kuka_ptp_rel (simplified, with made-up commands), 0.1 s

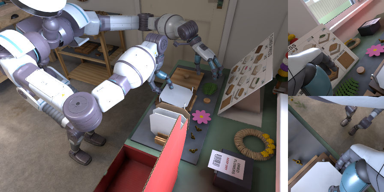R joints 117 14 -78 97 80 -100 -112, 723 120 73, 62 14 -77, -75 -17 -64, 41, tips 22 33 152, 30 94 155, 6 94 154. L joints 102 56 -58 98 65 -52 16, 888 276 103, 24 -10 -97, -88 39 -26, 90, tips 21 -3 154, 30 -113 155, 6 -113 155. Torso joints 278. Base. Camera 1015 -611 740, -38 64 -67, 89 45 -7

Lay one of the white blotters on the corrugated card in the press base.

R: PTP_REL {A1 0.43, A2 0.08, A3 0.02, A4 1.19, A5 0.92, A6 -0.46, A7 1.25}
R: GRIP(51.7)
R: SET_thumb({thumb_x -0.5, thumb_y -1.1, thumb_z 0.4})
L: GRIP(89.8)
